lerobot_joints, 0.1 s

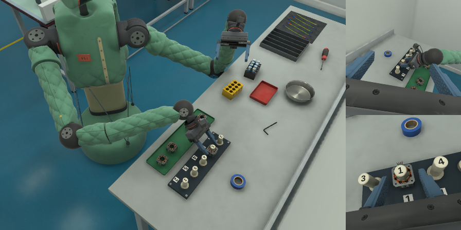R joints 74 -9 -75 84 -146 72 51, 760 463 50, 59 47 -66, 62 -78 0, 60. L joints 11 56 51 126 -88 86 -10, 518 602 337, 87 -39 -29, -45 -89 -13, 110. Torso joints 462. Camera 1376 124 1098, -61 16 -77, 23 97 2
{"right_j1.pos": 74.0, "right_j2.pos": -8.8, "right_j3.pos": -75.0, "right_j4.pos": 84.0, "right_j5.pos": -145.6, "right_j6.pos": 72.5, "right_j7.pos": 50.7, "right_grip.pos": 54, "left_j1.pos": 10.6, "left_j2.pos": 55.8, "left_j3.pos": 51.4, "left_j4.pos": 125.9, "left_j5.pos": -88.0, "left_j6.pos": 85.5, "left_j7.pos": -9.5, "left_grip.pos": 100, "t1.pos": 461.9}

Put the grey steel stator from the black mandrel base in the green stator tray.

{"right_j1.pos": 73.8, "right_j2.pos": -9.3, "right_j3.pos": -75.4, "right_j4.pos": 82.4, "right_j5.pos": -145.8, "right_j6.pos": 70.8, "right_j7.pos": 50.5, "right_grip.pos": 54, "left_j1.pos": 10.6, "left_j2.pos": 55.8, "left_j3.pos": 51.4, "left_j4.pos": 125.9, "left_j5.pos": -87.9, "left_j6.pos": 85.6, "left_j7.pos": -9.6, "left_grip.pos": 100, "t1.pos": 462.3}
